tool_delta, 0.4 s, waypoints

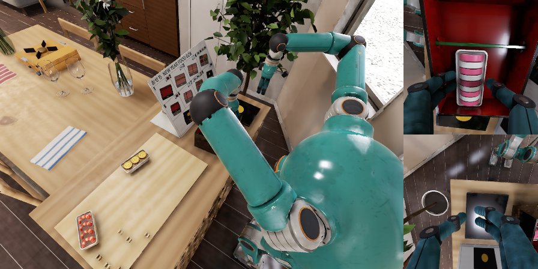R 324 633 773, 1 100 -1, -44 0 -90, 13, tips 0 -16 145, 12 15 147, -12 15 147. L 136 686 611, 1 100 2, -90 0 44, 53, tips 0 36 146, 12 -34 147, -12 -34 147. Base. Camera 777, 4 79 61, 100 -4 0

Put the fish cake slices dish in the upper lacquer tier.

R500501500500500500499t500500500i500499499m500499499 L500499497509500500506t500501500i500496500m500495500 B500500500
